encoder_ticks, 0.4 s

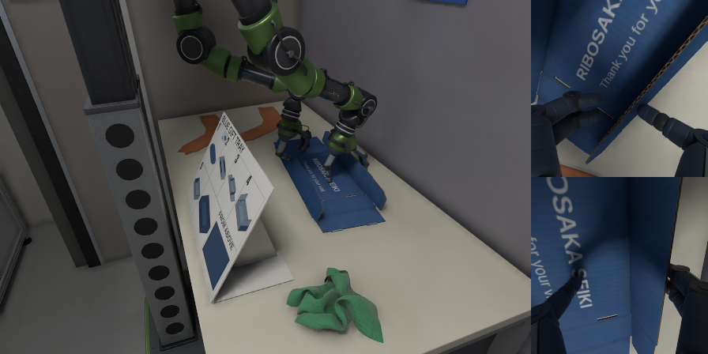R joints -15 23 40 8 -89 16, 516 -98 32, 22 -1 -97, 97 -5 22, 100, tips 0 -59 145, 12 58 147, -12 58 146. L joints -27 2 72 19 -91 46, 398 49 44, 24 9 -97, -90 -36 -25, 41, tips 0 30 131, 12 -28 131, -12 -28 131. Torso joints 842. Base. Camera -3 -937 625, 24 81 -53, 95 -30 -4
1877,2310,2505,2138,1035,2227,100,0,-59,145,12,58,147,-12,58,146,1739,2069,2865,2262,1015,2575,41,0,30,131,12,-28,131,-12,-28,131,842,0,0,2048

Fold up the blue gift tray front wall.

1874,2296,2510,2136,1057,2231,110,0,-70,144,12,59,147,-12,59,147,1722,2026,2918,2266,1012,2596,41,0,29,131,12,-27,130,-12,-28,130,842,0,0,2048
